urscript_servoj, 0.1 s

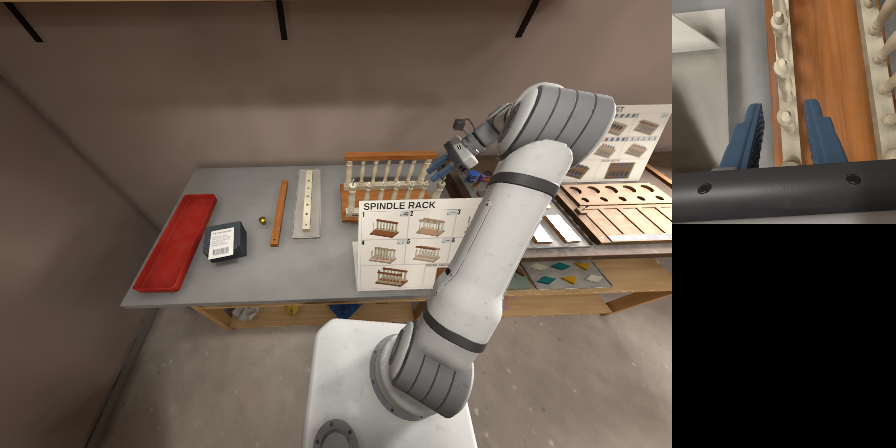R joints 24 38 80 32 84 -130, 613 -119 224, -7 60 -80, 99 11 0, 32. Torso joints 482. Base. Camera -2 156 706, 62 5 -79, 8 -100 0
servoj([0.4197, 0.6685, 1.3916, 0.5519, 1.4679, -2.2700])
rq_move(181)
set_torso([0.482])
set_base([0.000, 0.000, 0.0000])

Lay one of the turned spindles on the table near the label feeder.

servoj([0.4169, 0.6707, 1.3925, 0.5512, 1.4638, -2.2696])
